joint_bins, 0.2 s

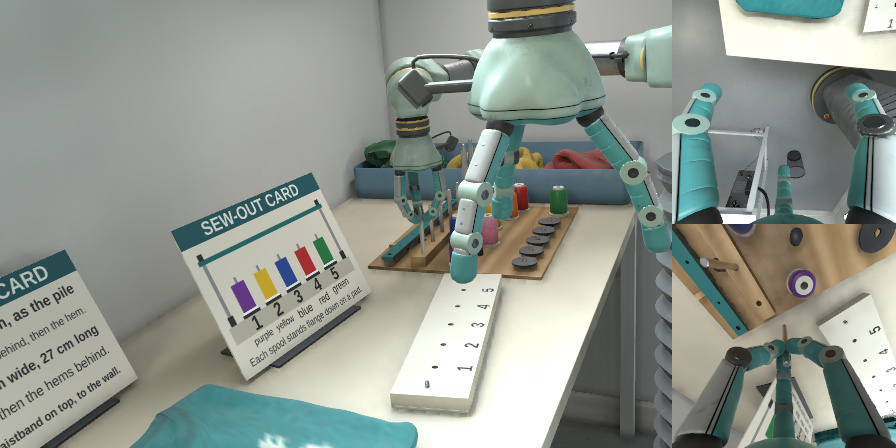R joints 88 64 -88 94 -126 109 87, 485 -422 120, 0 0 -100, 4 100 0, 3, tips 0 -7 146, 9 5 146, -9 5 146. L joints 116 42 -99 73 -120 129 -104, 554 318 322, 0 0 -100, 0 -100 0, 142, tips 0 82 147, 71 -41 147, -71 -41 147. Torso joints 322. Camera 753 822 506, -9 -95 -29, -99 12 -11

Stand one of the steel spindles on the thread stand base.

130 111 127 134 128 129 151 0 128 128 128 128 128 128 128 128 128 128 128 128 129 128 128 128 255 128 128 128 128 128 128 128 128 128 128
